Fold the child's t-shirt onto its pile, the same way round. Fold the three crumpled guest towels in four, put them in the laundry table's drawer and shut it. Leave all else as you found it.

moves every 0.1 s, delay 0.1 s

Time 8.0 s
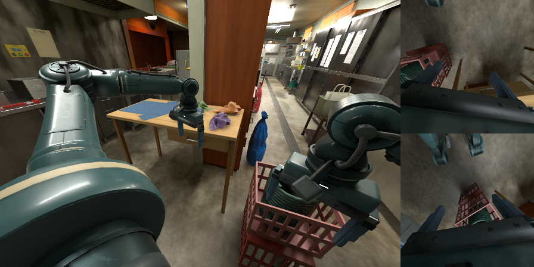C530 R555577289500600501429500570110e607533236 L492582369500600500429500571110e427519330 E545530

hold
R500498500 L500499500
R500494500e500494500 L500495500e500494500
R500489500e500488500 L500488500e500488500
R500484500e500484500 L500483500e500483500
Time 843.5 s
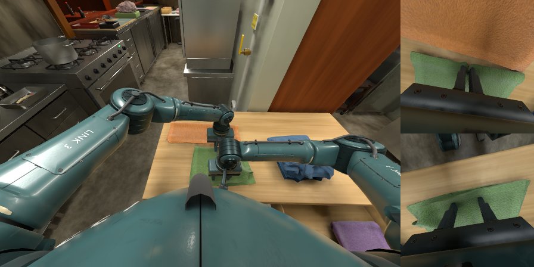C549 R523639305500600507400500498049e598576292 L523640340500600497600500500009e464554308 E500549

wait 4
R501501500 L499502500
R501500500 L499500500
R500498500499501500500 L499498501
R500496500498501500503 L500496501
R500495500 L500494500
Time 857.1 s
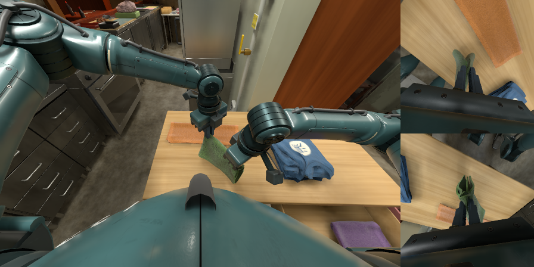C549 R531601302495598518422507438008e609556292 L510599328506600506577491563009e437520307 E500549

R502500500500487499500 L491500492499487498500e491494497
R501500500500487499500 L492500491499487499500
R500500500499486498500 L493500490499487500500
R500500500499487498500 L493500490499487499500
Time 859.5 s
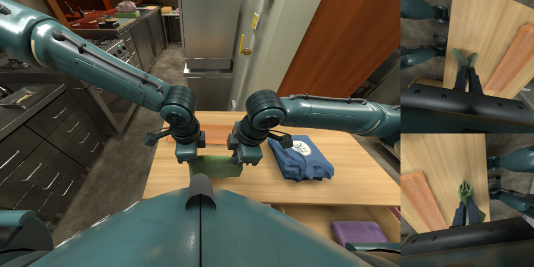C549 R531601303494600507500507400008e609552293 L497599303507599507499493600008e426509301 E500549

hold
hold
hold
B496499500
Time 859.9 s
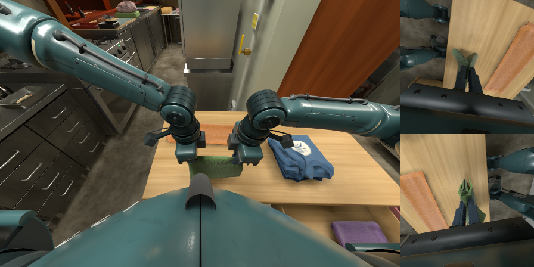C549 R531601303494600507500507400008e609552293 L497599303507599507499493600008e426509301 E500549

B486498500
B473496500
R500499497 B461494500
B451492500
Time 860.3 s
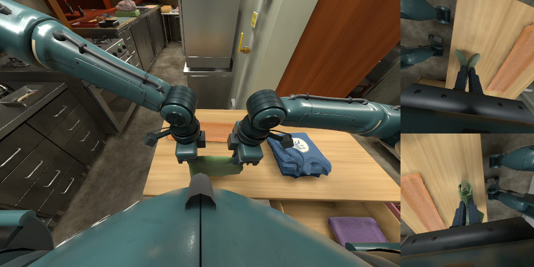C549 R531601303494600507500507400008e609552290 L497599303507600507499493600008e427509298 E500549

B445490500
B441490500
B439490501
B440490501
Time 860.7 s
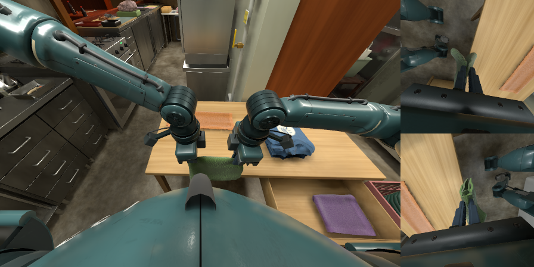C549 R531601303494600507500507400008e609552289 L497599303507600507499493600008e427510297 E500549

B444491500
B452492500
B461494500
B472495500
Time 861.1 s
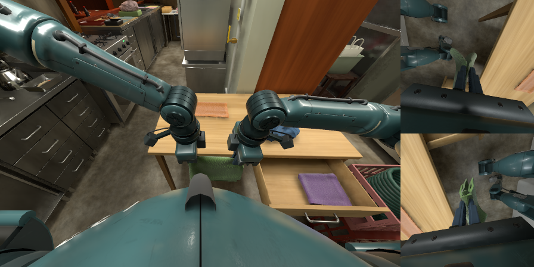C549 R531601303494600507500507400008e609552291 L497599303507599507499493600008e426510299 E500549

B484497500
hold
B500498500
B501494500
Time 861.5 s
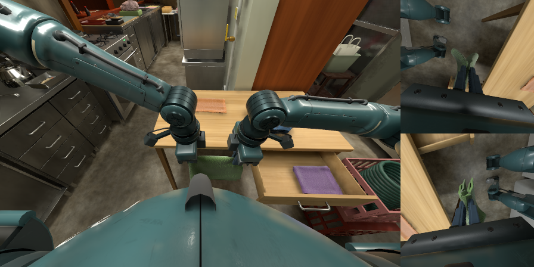C549 R531601303494600507500507400008e609552293 L497599303507599507499493600008e426509301 E500549

B500490500
B499486500
B499482500
B499479500
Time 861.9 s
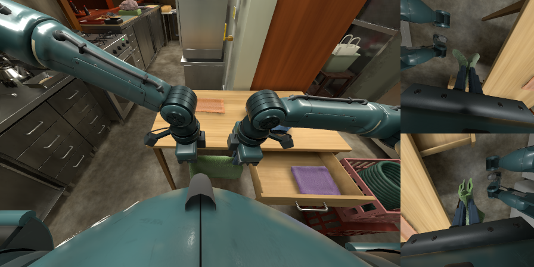C549 R531601303494600507500507400008e610552293 L497599303507599507499493600008e427509301 E500549

B498477500
B498474500
B499471499
B499469499
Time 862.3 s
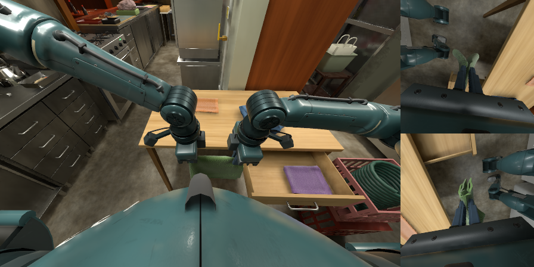C549 R531601303494600507500507400008e611552293 L497599303507599507499493600008e428510301 E500549

B499467500
B498465500
B498464500
B499463500
